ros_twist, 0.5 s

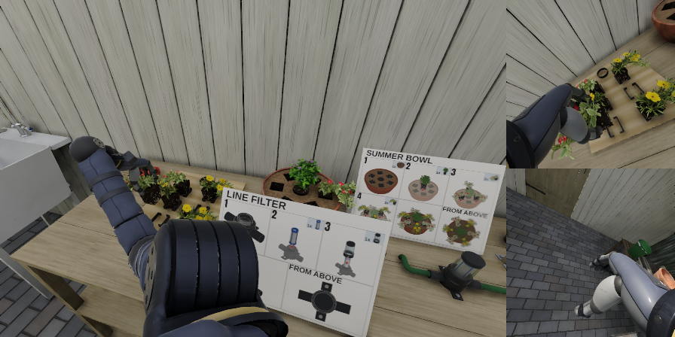R 254 -632 368, 4 4 -100, 58 -82 -1, 86, tips 15 -4 124, 21 97 126, 4 97 125, -13 98 122, -28 98 106. L -65 732 183, 8 -5 -100, -57 -82 0, 45, tips 15 -16 125, 21 -77 125, 4 -77 125, -13 -75 121, -27 -74 109. Base. Head 70 35. Camera 80 83 650, 28 77 -57, 94 -34 0

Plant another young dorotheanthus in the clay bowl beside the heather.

right_twist: {linear: {x: 0.000, y: 0.000, z: 0.000}, angular: {x: 0.00, y: 0.00, z: 0.00}}
right_gripper: {position: 0.086}
right_thumb: {thumb_x: 0.000, thumb_y: 0.000, thumb_z: 0.000}
right_index: {index_x: 0.000, index_y: 0.000, index_z: 0.000}
right_middle: {middle_x: 0.000, middle_y: 0.000, middle_z: 0.000}
right_ring: {ring_x: 0.000, ring_y: 0.000, ring_z: 0.000}
right_little: {little_x: 0.000, little_y: 0.000, little_z: 0.000}
left_twist: {linear: {x: 0.020, y: -0.009, z: 0.101}, angular: {x: -0.01, y: -0.02, z: 0.16}}
left_gripper: {position: 0.030}
left_thumb: {thumb_x: 0.000, thumb_y: 0.000, thumb_z: 0.000}
left_index: {index_x: 0.000, index_y: 0.000, index_z: 0.000}
left_middle: {middle_x: 0.000, middle_y: 0.000, middle_z: 0.000}
left_ring: {ring_x: 0.000, ring_y: 0.000, ring_z: 0.000}
left_little: {little_x: 0.000, little_y: 0.000, little_z: 0.000}
cmd_vel: {linear: {x: 0.000, y: 0.000}, angular: {z: 0.000}}
head: {pan: 0.00, tilt: 0.00}
